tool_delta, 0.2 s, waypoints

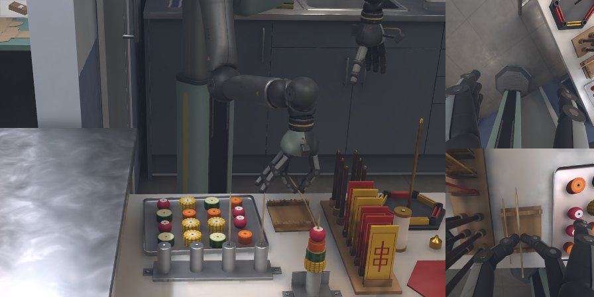R 202 758 1486, 1 99 -14, -99 0 -10, 0, tips 0 -9 145, 23 92 138, 0 8 147, -23 96 135. L 416 575 1840, 0 100 0, -57 0 -82, 126, tips 0 76 145, 23 -74 147, 0 -74 147, -23 -74 147. Base. Camera 855, 1 41 91, 100 -2 0

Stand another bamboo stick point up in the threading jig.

R522529472499521501500t500504498i500500500m500495498r500500500 L500500500500500500500 B500500500
